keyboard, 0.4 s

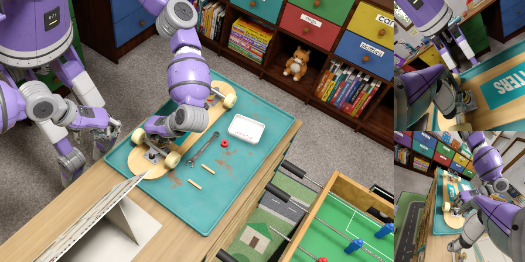R -198 790 566, 0 100 0, 92 0 40, 74, tips 15 2 124, 23 91 125, 6 91 125, -10 40 66. L -32 900 640, 1 100 1, 87 0 -49, 2, tips 18 -34 106, 18 -58 108, 6 -43 71, -10 -40 63. Base. Camera 967, 7 79 60, 100 -9 0

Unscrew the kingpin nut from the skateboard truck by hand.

L> d4 s1 q48 x2 thumb 0 -4 -2 index 0 3 -1 middle 0 0 -5 ring 0 0 -4
